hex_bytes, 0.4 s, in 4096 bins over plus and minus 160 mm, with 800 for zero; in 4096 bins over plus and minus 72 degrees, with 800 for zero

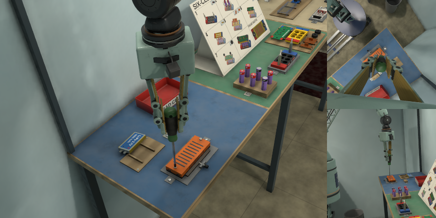R -28 576 650, 0 100 0, -100 0 -8, 30. Base. Camera 771, -5 63 77, 100 8 0

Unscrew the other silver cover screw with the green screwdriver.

801813800801800441FFF800800800
